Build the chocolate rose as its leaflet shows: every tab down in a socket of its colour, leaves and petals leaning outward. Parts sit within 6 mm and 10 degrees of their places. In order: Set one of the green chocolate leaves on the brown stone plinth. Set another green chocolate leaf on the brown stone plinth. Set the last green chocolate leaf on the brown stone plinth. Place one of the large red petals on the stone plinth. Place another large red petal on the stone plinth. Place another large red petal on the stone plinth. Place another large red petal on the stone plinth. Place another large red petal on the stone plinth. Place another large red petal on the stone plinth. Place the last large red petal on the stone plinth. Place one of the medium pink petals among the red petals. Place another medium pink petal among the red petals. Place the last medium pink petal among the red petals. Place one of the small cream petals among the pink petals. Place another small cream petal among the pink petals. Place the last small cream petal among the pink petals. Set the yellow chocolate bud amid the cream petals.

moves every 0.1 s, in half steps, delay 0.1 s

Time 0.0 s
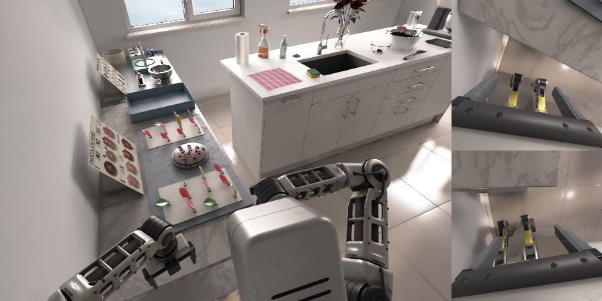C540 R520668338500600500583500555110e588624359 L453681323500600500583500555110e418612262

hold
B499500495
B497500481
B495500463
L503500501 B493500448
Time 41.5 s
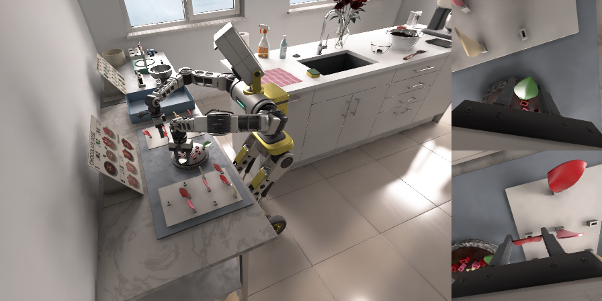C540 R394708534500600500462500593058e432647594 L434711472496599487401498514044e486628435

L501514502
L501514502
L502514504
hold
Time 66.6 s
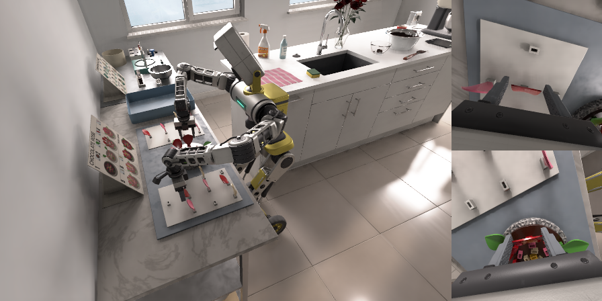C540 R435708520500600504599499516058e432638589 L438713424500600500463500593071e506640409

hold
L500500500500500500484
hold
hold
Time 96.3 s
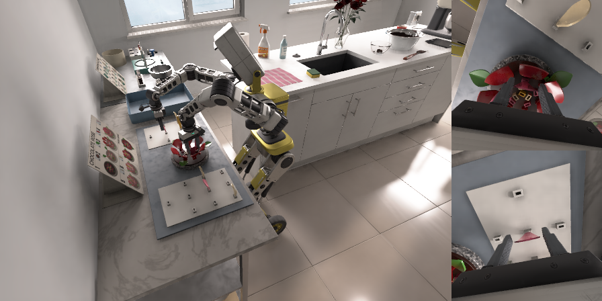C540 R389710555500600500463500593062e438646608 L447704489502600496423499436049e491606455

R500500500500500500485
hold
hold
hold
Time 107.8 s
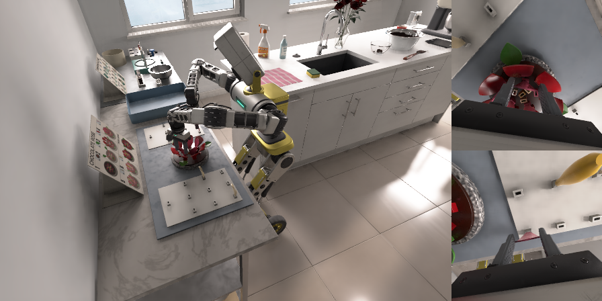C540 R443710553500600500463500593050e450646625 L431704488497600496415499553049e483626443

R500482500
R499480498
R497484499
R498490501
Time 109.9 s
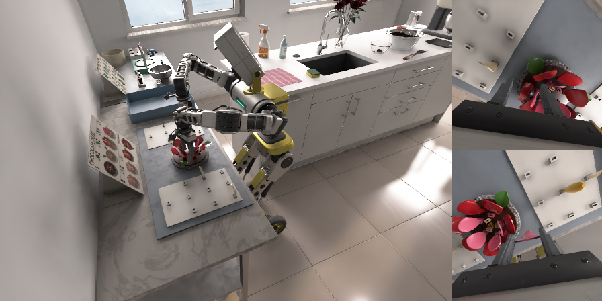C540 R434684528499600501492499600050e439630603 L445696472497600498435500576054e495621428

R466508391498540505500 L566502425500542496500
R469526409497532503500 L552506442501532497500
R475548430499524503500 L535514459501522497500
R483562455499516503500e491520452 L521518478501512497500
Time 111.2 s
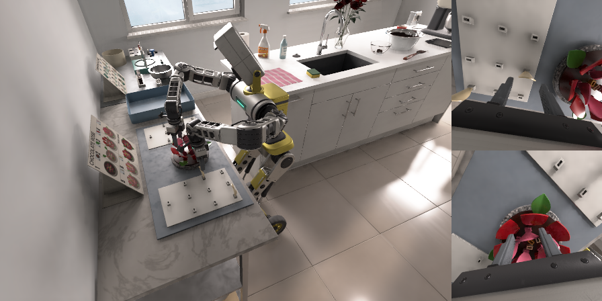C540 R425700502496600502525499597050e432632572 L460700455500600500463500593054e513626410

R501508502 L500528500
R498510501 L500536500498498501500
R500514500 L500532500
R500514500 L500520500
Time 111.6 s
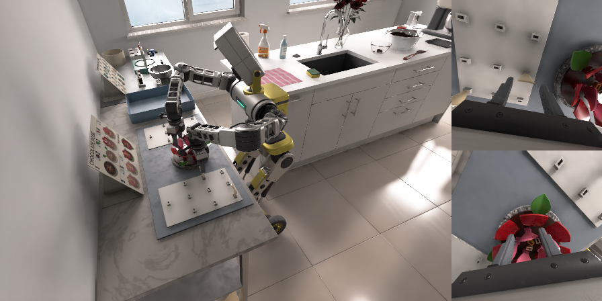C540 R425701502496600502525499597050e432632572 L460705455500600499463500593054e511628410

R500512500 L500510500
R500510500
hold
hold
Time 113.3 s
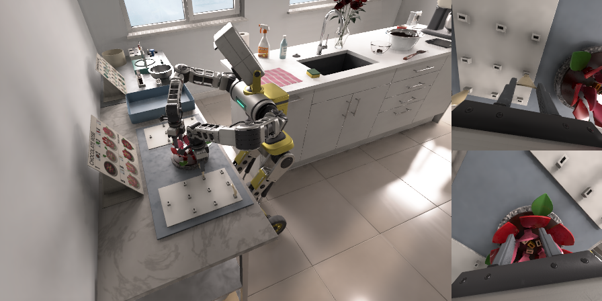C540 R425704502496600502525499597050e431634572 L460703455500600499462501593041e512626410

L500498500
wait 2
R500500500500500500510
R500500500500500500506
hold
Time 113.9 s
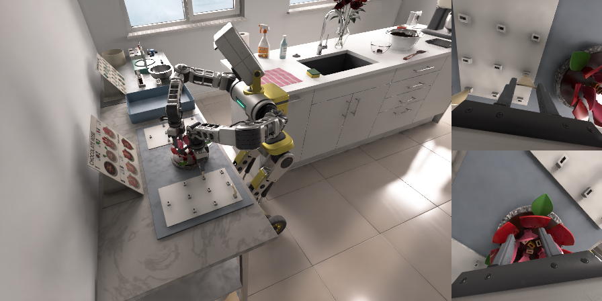C540 R425704502496600502525499597055e431634572 L460703455500600499462501593041e512626410

hold
R499494503 L499498503
R499482507500498500500 L498492505
R497466519500496500500 L492478512
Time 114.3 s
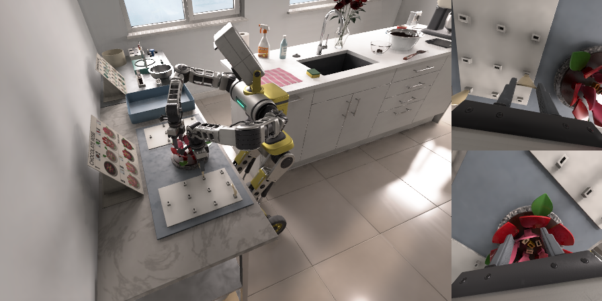C540 R425704502496600502525499597056e431634572 L460703455500600499462501593041e512626410

R493450535499492498500 L487460521
R486452560499486498500 L479446533
R481472584499482498500 L471436545501500502500
R475490601501478497500e516504597 L463436557
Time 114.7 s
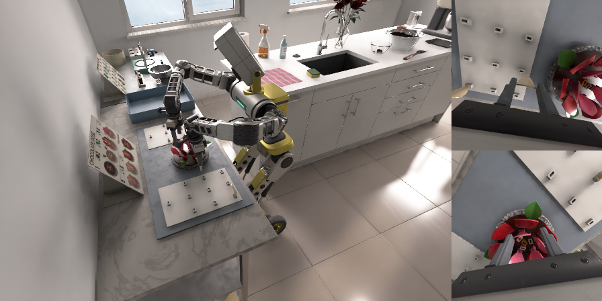C540 R424695510496600501519500598056e433631581 L457695459500600499462501593041e509623413

R474498615501474497500e526510604 L456444566
R472498620501474497500 L453460574498500501500e449474564
R472500622501474497500 L452476576e446482568
R471500623502472499500 L450492577499500503500e445494566
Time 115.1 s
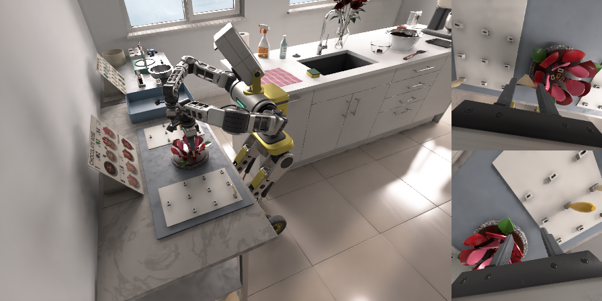C540 R418693534498600500501500600056e438633603 L448683473499600499462501593041e500617425

R471502623502472499500 L453510574e448506563
R472500622501474497500 L458522565e455512558
R472500620501474497500 L465534556501500502500
R474500610502476499500 L472542542
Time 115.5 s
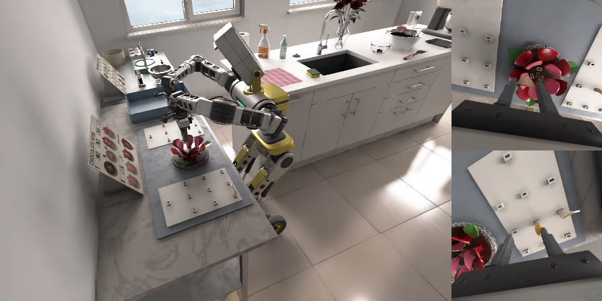C540 R413693560499600500481500598056e450640623 L438684489498600498462501593041e489618439

R477500596502478499500 L478550531499500503500
R482500572500482500500 L486546519
R488502550500488500500 L493538509
R494504528502494499500 L497526503
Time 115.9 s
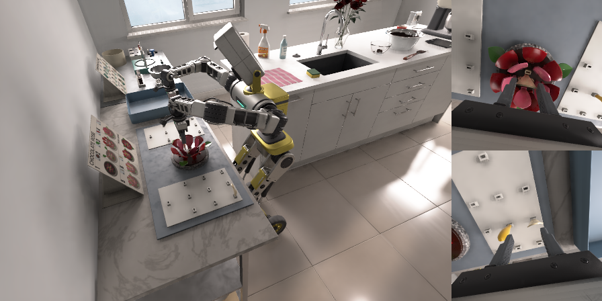C540 R408694581500600499465500594056e459646632 L434694496497600498462501593041e483623446

R496504512 L501514502
R497504503 L500506500
hold
hold
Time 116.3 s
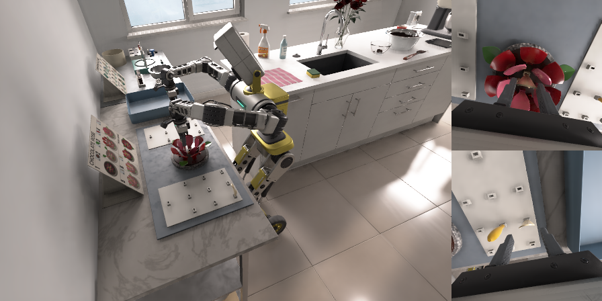C540 R407694585500600500462500593056e460647634 L433698497497600498462501593041e482625446

hold
R502506499 L500502500
R502514499 L500506500
R501530502 L500510500
R500542500 L500510500
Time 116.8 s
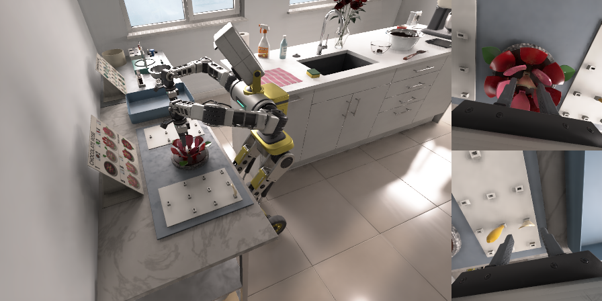C540 R407696585500600500463500593056e460647634 L433699497497600498462501593041e482625446

R500548500 L500512500
R500546500 L500514500
R500534500 L500514500
R500520500 L500510500
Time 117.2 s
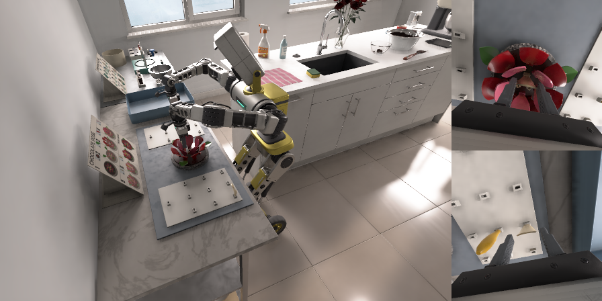C540 R407705585500600500463500593056e460649634 L433701497497600498462501593041e481627446

R500508500 L500506500e503496501
hold
hold
R498500501501500502483
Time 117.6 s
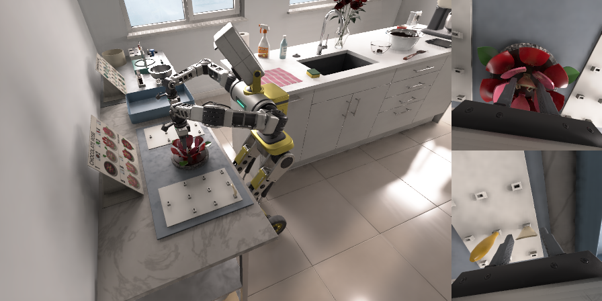C540 R408708585500600500463500593056e460649634 L433702497497600498462501593041e481627447

R500500500
hold
hold
R500498500
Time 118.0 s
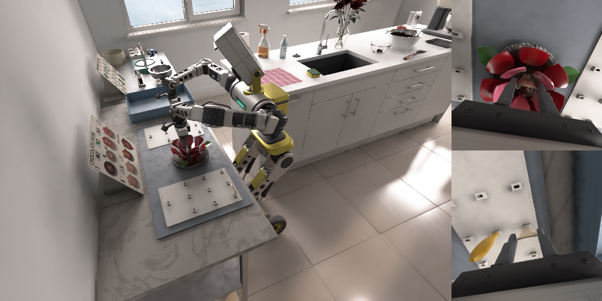C540 R408708585499600501463499593042e461650634 L433702497497600498462501593041e481627447

R500494500499500498495
R497488499
R497482499
R499480498 L500500500503500501500
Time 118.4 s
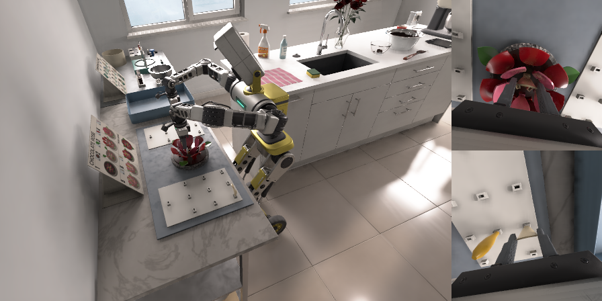C540 R407706585500600500463500593042e460649634 L433702497497600498462501593041e481627447

R500484500
R500490500
hold
hold
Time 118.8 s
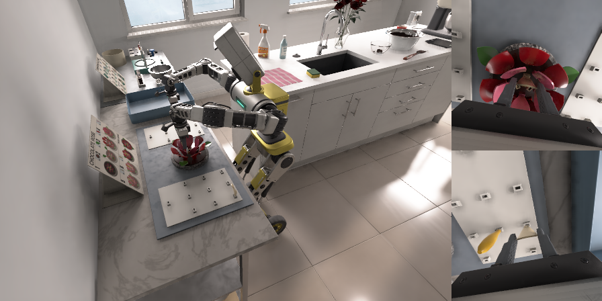C540 R407703585500600500463500593041e460649634 L433702497497600499462500593041e481627446

R500500500
hold
L500500500500500500510
L500500500500500500505
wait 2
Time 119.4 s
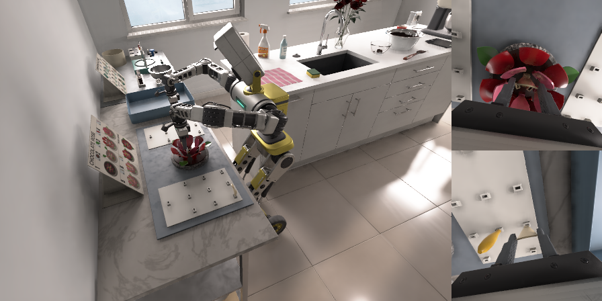C540 R407703585500600500463500593041e460649634 L433702497497600499462500593046e481627446

R500498500
R500488500 L502490499
R501474497500502500500 L503476497
R505450487500508500500 L511464489
R510428476500518500500e492474490 L523460477
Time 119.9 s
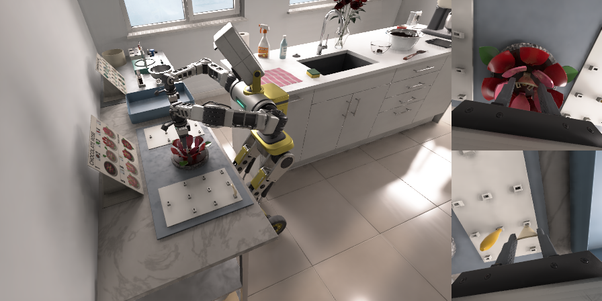C540 R407701585500600500463500593041e460648634 L433700496497600499462500593046e482626446

R517416456500532500500 L540474455
R526416437502546499500 L555490438499500498504e546478438
R535436418502560499500 L570498423e558482426
R539456406502572499500 L581500412501500497506e575486415
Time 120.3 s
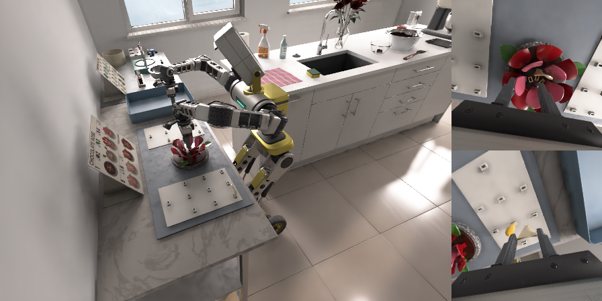C540 R411684576500600501485499599041e457642630 L441695488497600499462500593046e489621436

R542478398500578500500 L587500406e587494412
R543494394500580500500 L588500405e597502415
R544500393500582500500 L588500405e606510421
R544500393501582497500 L589500402500500496500e614518429
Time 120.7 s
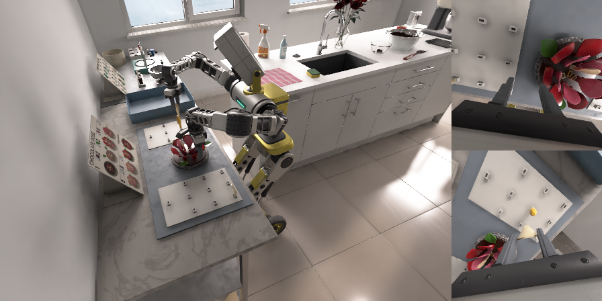C540 R419678554500600502539498592041e448632619 L459694468497600499462499593052e507619417

R544500393500582500500 L589500402
R543502394500582500500 L588500405499502498503
R543502395500580500500 L588502405499502498500
R541506396503578501500e487462401 L585502407
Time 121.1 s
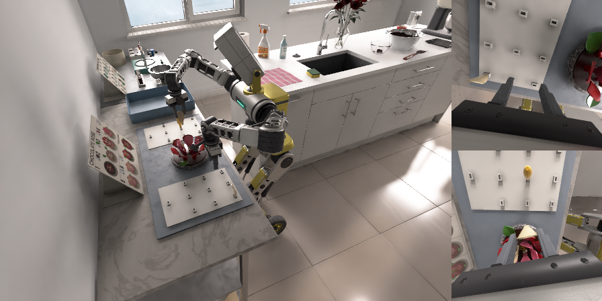C540 R429678531502600503585497553041e441624601 L478694448498600500463499593055e534626402

R538518404503572501500e493468405 L578502416
R533532417501564502500e496482417 L565502428498500496500
R525552440500548500500e493500436 L548512448
R515566459500534500500 L530520464
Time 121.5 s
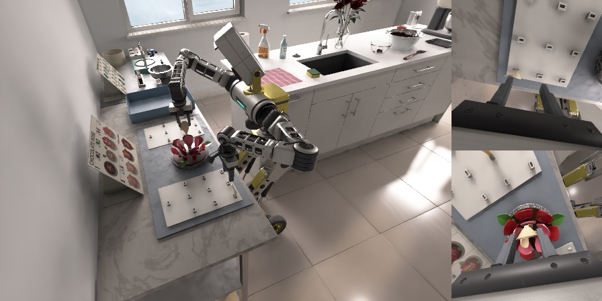C540 R437682511503600504600497503041e438617580 L494695430499600500463499593055e560641398

R508566477500520500500 L516522480
R504556490498508501500 L507520491
R501540497498502501500
R500522500 L500504500
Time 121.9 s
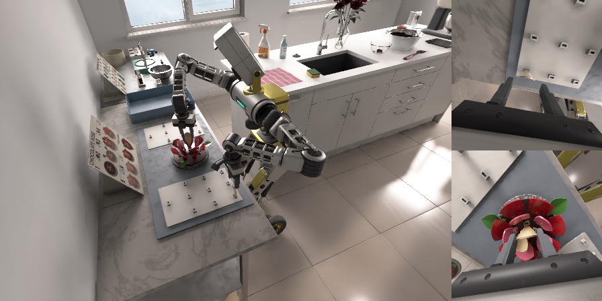C540 R439695505503600503599497486041e436621572 L498699425500600500463500593055e566648399

R500508500
hold
hold
R500502500 L500506500
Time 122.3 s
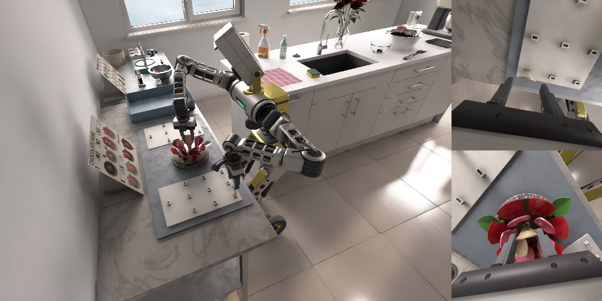C540 R439698504503600503599497486041e436622572 L498700425500600500463500593055e566648399

R500506500 L500516500
R500510500 L499530498500498500500
R500510500 L499538498
R500512500 L500532500
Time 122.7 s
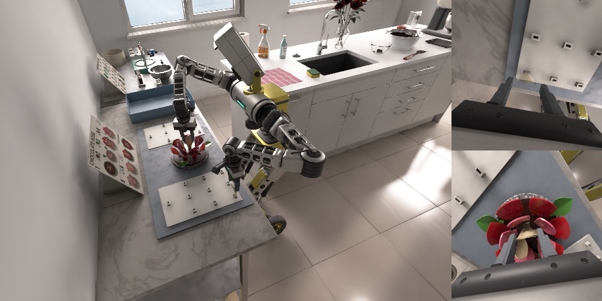C540 R439700504503600503599498486041e435623572 L498704424500600500462500593055e566648399

R500514500 L500520500
R501514502 L500510500
R500510500
R500504500501500502500
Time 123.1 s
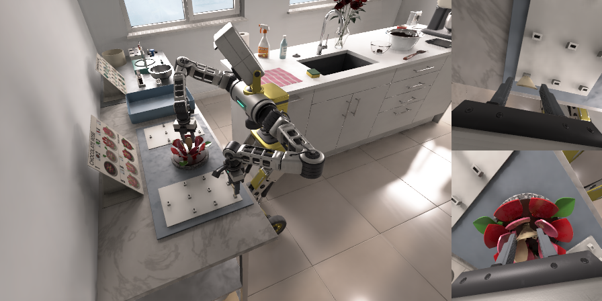C540 R439702505503600503599497486041e435624571 L498708424500600500462500593055e565649399

hold
hold
L500500500500500500483
hold
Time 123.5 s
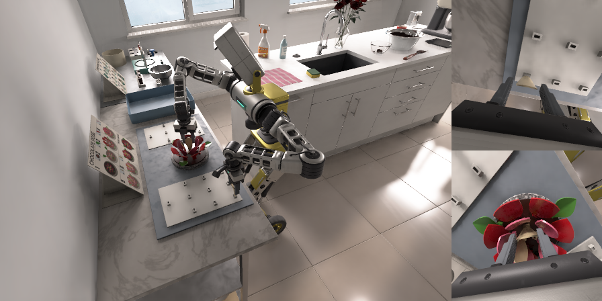C540 R439703505502600503599498486041e435624571 L498708425500600500462500593054e565649399

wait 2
L500498500500500500495
L500494500
L500488500
L498482501
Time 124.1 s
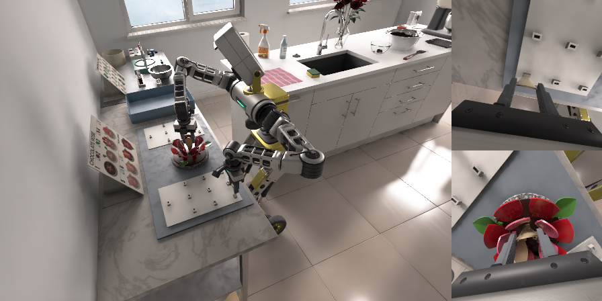C540 R439703505502600503599498486041e435624571 L498708424500600500462500593041e566649399

L498480501
L500484500
L500490500
hold
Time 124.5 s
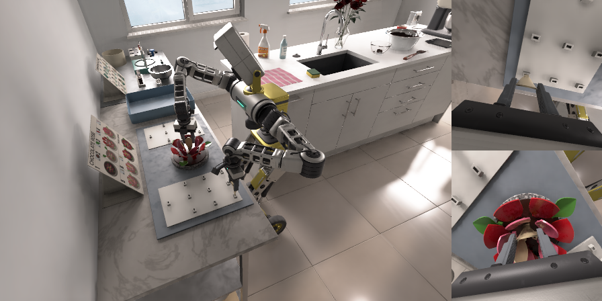C540 R439703505502600503599498486041e435624571 L498704425500600500462500593041e565648399

hold
hold
R500500500500500500510
R500500500500500500505
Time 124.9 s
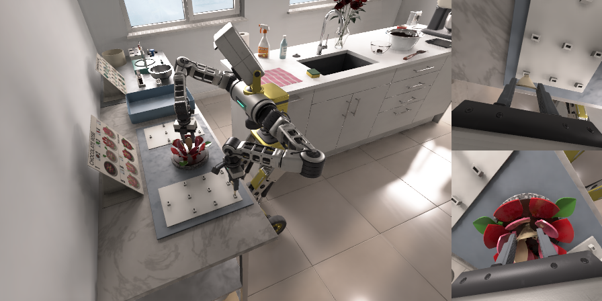C540 R439703505502600503599498486047e435624571 L498703425500600500462500593041e565648399

hold
hold
R499494503 L498494501500504500500
R498480505500498500500 L497482503500508500500
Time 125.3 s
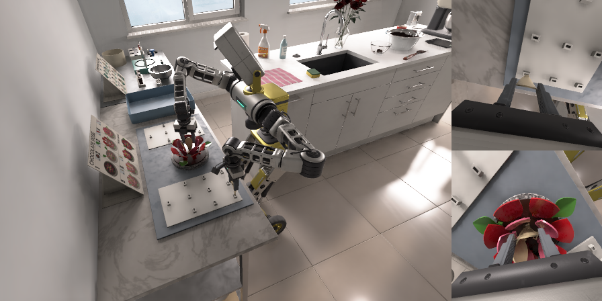C540 R439703505502600503599498486046e435624571 L498703425500600500463500593041e565648399

R492466518499494498500 L491458510500518500500
R485456537499486498497 L484432520500532500500
R476462562499478498500 L475418530499550498500e456462494
R465480588499470498500 L470416538499566498500e445450499
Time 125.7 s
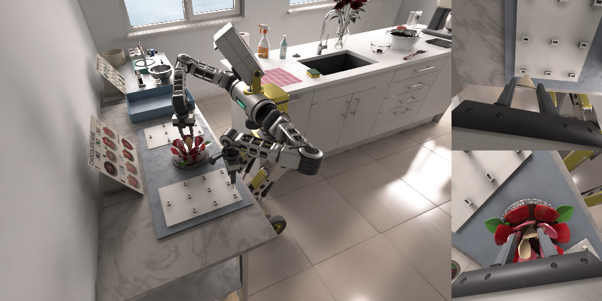C540 R437695510503600503600497493043e436622577 L495692428500600499480501598041e562644398

R456496607499462498494e515516609 L465434547501576497500e441444503
R452500619497458499500e524524616 L462458548500580500500e440450507
R451500622497456499500 L462484548500584500500e438460508
R450500625499456498500 L460496549502584499500
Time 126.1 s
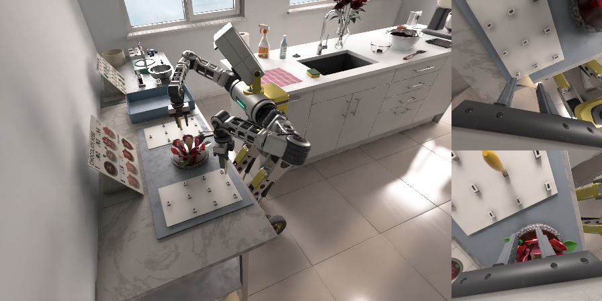C540 R428693534503600502598497521037e439625599 L488680437500600499537501593041e550634399

R452500619499458498500 L460498549501584497500
R456500609500462500500 L462500548499584498500
R465502588500468500500 L462502548500584500500e438480517
R474502563500476500500 L460500549502584499500e439482519
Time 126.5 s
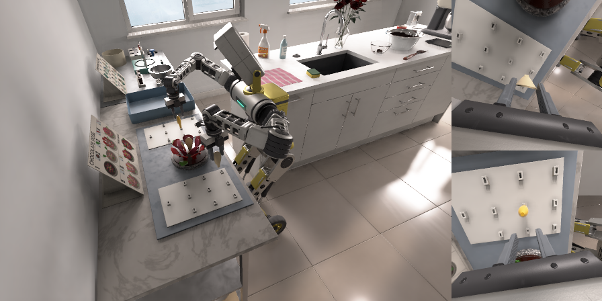C540 R419693558503600501587497549037e449635620 L480680448501600498585500553041e535628401

R483504537500486500500 L462500548502584499500e437488522
R490504517 L460500549502584499500e437494522
R496504506 L462500548502586499500e438498523
L462500548502586499500e440500527
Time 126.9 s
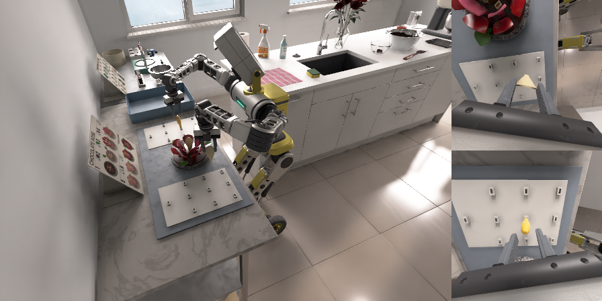C540 R416694565503600501582497557037e453638626 L471680459502600499600498493041e522625406

L462500548502584499500e441502529
L460500549502584499500e441504531
L459500547502584499500e445506534
L462500548502584499500e445510536
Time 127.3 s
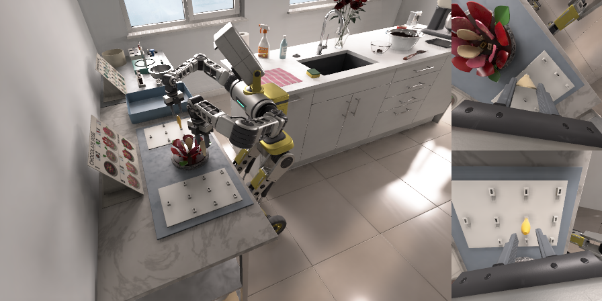C540 R416694565503600501582497557037e453638626 L463680470502600499576497435041e508625413

R500500500 L462500548502584499500e448512537
L462500548502584499500e450510540
L462502548502586499500e452512541
L460500549502586499500e453514543
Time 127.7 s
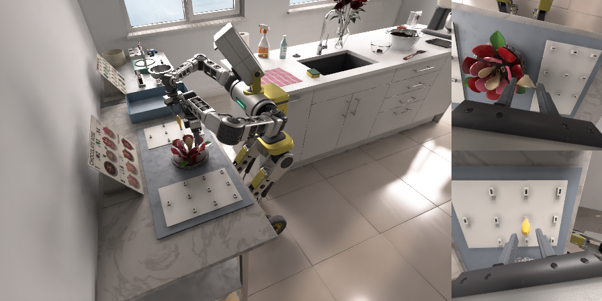C540 R416695565503600501582497557037e453639626 L455680480503600498524498403041e497627422

L462506548502582499500e456516544
L463516546502580499500e459520543
L467534542502572499500e464528539
L473554535502558499500e471534529
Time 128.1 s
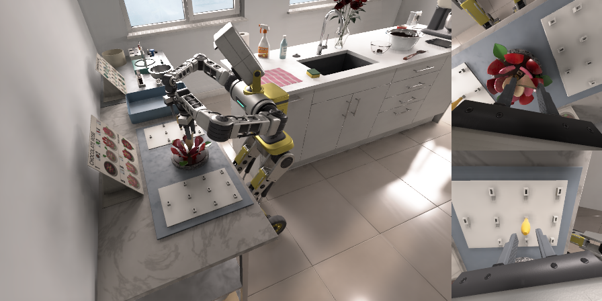C540 R416695565503600501582497557037e453638626 L447682491503600498464499407041e487631431

L481564523502542499500
L488562514502526499500
L494550507500514500500
L497530503
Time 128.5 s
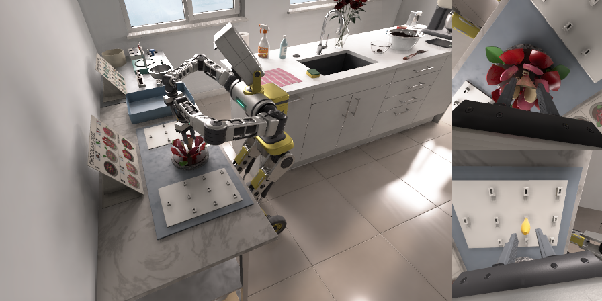C540 R416694565503600501582497557037e453639626 L443695495504600498440500420041e482639436

L500512500
hold
L500500500
hold
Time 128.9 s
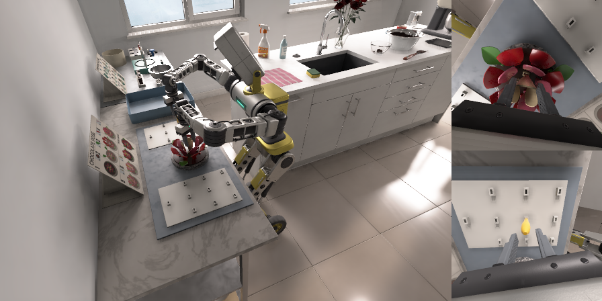C540 R416694565503600501582497557037e453639626 L443698495503600498439500421041e481641437

L500500500
R500502500500498500500 L502502499
R499508498 L502504499503500501500
R499518498501500497500 L502506499
R499532498 L500508500500500500500
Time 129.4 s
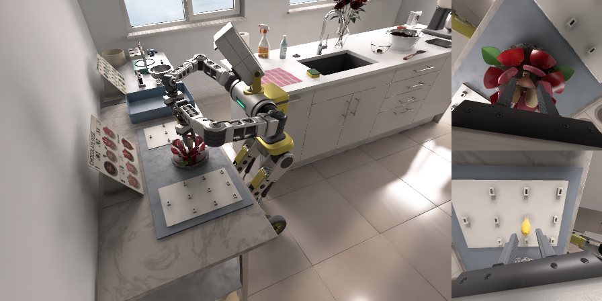C540 R416695565503600501582497557037e453639626 L443698495503600498439500421041e481641436

R500542500 L500512500
R500544500 L500514500
R500536500e497502497 L500514500
R500522500 L500512500
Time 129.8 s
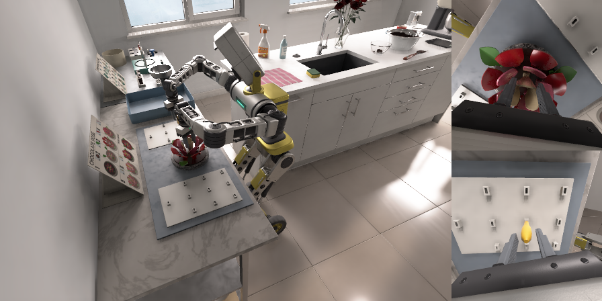C540 R415703565505600502582495557037e451641625 L443701495503600498439500421041e481642436

R500510500 L500508500
hold
hold
R500500500500500500483
